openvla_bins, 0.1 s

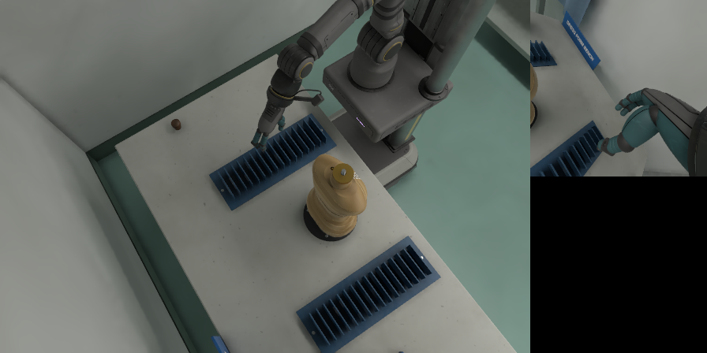R 16 -100 1063, 6 36 93, -68 70 -22, 56, tips 13 5 104, 18 74 105, 3 73 105. Base. Camera 1302, -6 -36 -93

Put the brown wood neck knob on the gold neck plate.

114 123 140 128 130 134 178 128 128 128 128 128 128 128 128 128 128 128 128
